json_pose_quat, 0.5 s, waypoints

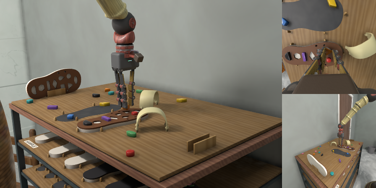R 690 78 67, 0 0 -100, 99 -11 0, 24. Base. Camera -96 -752 369, 70 67 -24, 69 -72 -3
{"arm": {"position": [0.690, 0.078, 0.067], "rotation": [0.001, -0.744, -0.668, -0.001], "gripper": 0.024}, "base": [0.000, 0.000, 0.000]}

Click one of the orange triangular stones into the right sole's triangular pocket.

{"arm": {"position": [0.689, 0.078, 0.061], "rotation": [-0.001, -0.747, -0.664, 0.000], "gripper": 0.015}}
